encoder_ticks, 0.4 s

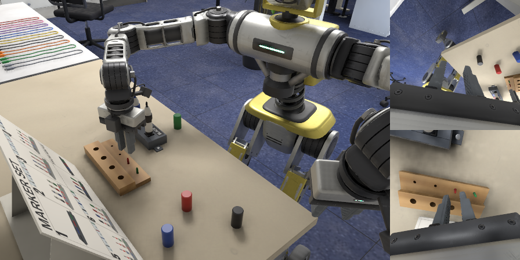R joints 81 44 -81 97 -96 94 38, 465 -199 71, -1 0 -100, -25 97 0, 20. L joints 112 51 -106 71 -59 109 58, 453 322 210, -31 -22 -92, 58 -82 0, 35. Torso joints 342. Base. Camera 854 387 601, -62 -54 -57, -66 75 1
2969,2546,1130,3153,957,3120,2480,20,3324,2626,845,2851,1381,3286,2706,35,342,0,0,2048

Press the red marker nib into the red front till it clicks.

2952,2550,1124,3154,942,3101,2478,20,3323,2625,845,2850,1382,3286,2706,36,342,0,0,2048
